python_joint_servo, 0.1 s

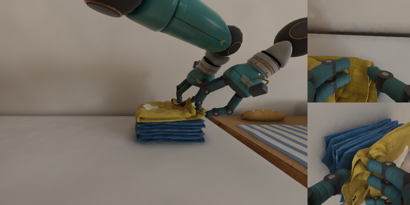R joints 100 86 -81 115 105 -31 -43, 542 -149 899, 35 62 -70, -8 76 64, 23, tips 0 -21 145, 12 19 146, -12 19 147. L joints 125 -3 -90 29 -116 78 -22, 678 -129 904, 62 24 -74, 13 -97 -21, 22, tips 0 20 145, 12 -19 147, -12 -19 147. Torso joints 394. Base. Head 0 10. Camera 190 0 977, 99 0 -17, 0 -100 0
right.servo_j([1.742, 1.498, -1.415, 2.007, 1.840, -0.543, -0.759])
right.gripper.move(0.023)
right.move_thumb(0.000, -0.021, 0.145)
right.move_index(0.012, 0.019, 0.146)
right.move_middle(-0.012, 0.019, 0.147)
left.servo_j([2.174, -0.061, -1.571, 0.513, -2.024, 1.358, -0.387])
left.gripper.move(0.022)
left.move_thumb(0.000, 0.020, 0.145)
left.move_index(0.012, -0.019, 0.147)
left.move_middle(-0.012, -0.019, 0.147)
torso.move(0.394)
base.move(0.000, 0.000, 0.000)
head.move(0.000, 0.171)

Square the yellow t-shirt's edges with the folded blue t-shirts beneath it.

right.servo_j([1.752, 1.506, -1.418, 2.007, 1.822, -0.568, -0.746])
right.move_thumb(0.000, -0.020, 0.146)
left.servo_j([2.175, -0.051, -1.560, 0.533, -2.023, 1.335, -0.354])
left.move_thumb(0.000, 0.021, 0.146)
left.move_index(0.012, -0.020, 0.146)
left.move_middle(-0.012, -0.020, 0.147)
head.move(0.000, 0.172)
